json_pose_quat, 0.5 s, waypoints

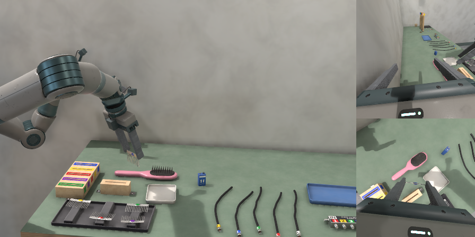R 599 -347 136, 34 4 -94, 11 -99 0, 69. L 713 -31 255, 60 -69 -40, -71 -69 11, 128. Camera -179 -1740 807, 54 78 -33, 82 -57 1
{"right": {"position": [0.599, -0.347, 0.136], "rotation": [0.010, -0.983, -0.053, -0.176], "gripper": 0.069}, "left": {"position": [0.713, -0.031, 0.255], "rotation": [0.256, 0.783, -0.298, 0.483], "gripper": 0.128}}

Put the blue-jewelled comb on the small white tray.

{"right": {"position": [0.647, -0.436, 0.119], "rotation": [-0.032, -0.954, 0.110, -0.276], "gripper": 0.067}, "left": {"rotation": [0.256, 0.782, -0.298, 0.483]}}
